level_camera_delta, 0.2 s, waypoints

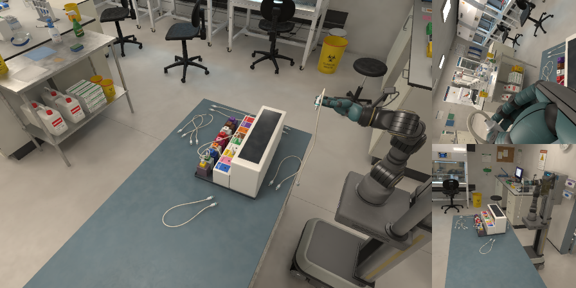R 301 464 614, -97 -26 -3, -16 48 86, 8, tips 13 28 104, 20 49 106, 5 49 105. Base. Camera 1977, -1 72 69, 100 1 0

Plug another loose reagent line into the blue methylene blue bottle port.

R524560532482523477492t502517494i498491497m500493497 B500500500
